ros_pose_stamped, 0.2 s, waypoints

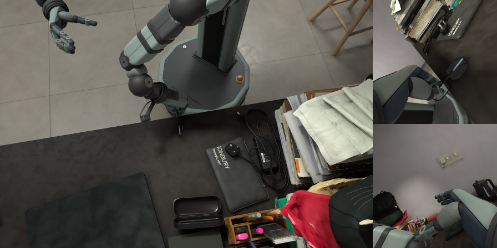R 528 -77 320, -19 98 -5, 93 20 30, 81, tips 13 -10 103, 18 89 104, 3 90 105, -11 90 102. L 460 166 22, -2 3 -100, 62 -78 -3, 3, tips 12 -31 105, 18 -47 107, 3 -45 105, -11 -45 103. Camera 782 417 937, -30 -21 -93, -57 82 0
right_pose: {position: {x: 0.5276, y: -0.0770, z: 0.3205}, orientation: {x: -0.369, y: -0.622, z: -0.514, w: 0.460}}
right_gripper: {position: 0.0806}
right_thumb: {thumb_x: 0.0125, thumb_y: -0.0103, thumb_z: 0.1033}
right_index: {index_x: 0.0178, index_y: 0.0890, index_z: 0.1043}
right_middle: {middle_x: 0.0033, middle_y: 0.0896, middle_z: 0.1053}
right_ring: {ring_x: -0.0106, ring_y: 0.0899, ring_z: 0.1022}
left_pose: {position: {x: 0.4605, y: 0.1660, z: 0.0220}, orientation: {x: -0.944, y: -0.331, z: 0.004, w: 0.017}}
left_gripper: {position: 0.0025}
left_thumb: {thumb_x: 0.0125, thumb_y: -0.0308, thumb_z: 0.1052}
left_index: {index_x: 0.0178, index_y: -0.0467, index_z: 0.1068}
left_middle: {middle_x: 0.0031, middle_y: -0.0451, middle_z: 0.1049}
left_ring: {ring_x: -0.0106, ring_y: -0.0450, ring_z: 0.1027}

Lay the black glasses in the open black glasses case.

right_pose: {position: {x: 0.5274, y: -0.0770, z: 0.3206}, orientation: {x: -0.369, y: -0.623, z: -0.514, w: 0.460}}
left_pose: {position: {x: 0.4607, y: 0.1666, z: 0.0224}, orientation: {x: -0.944, y: -0.331, z: 0.004, w: 0.017}}
left_gripper: {position: 0.0000}
left_thumb: {thumb_x: 0.0135, thumb_y: -0.0419, thumb_z: 0.1020}
left_index: {index_x: 0.0175, index_y: -0.0377, index_z: 0.1032}
left_middle: {middle_x: 0.0031, middle_y: -0.0440, middle_z: 0.1045}
left_ring: {ring_x: -0.0106, ring_y: -0.0420, ring_z: 0.1017}
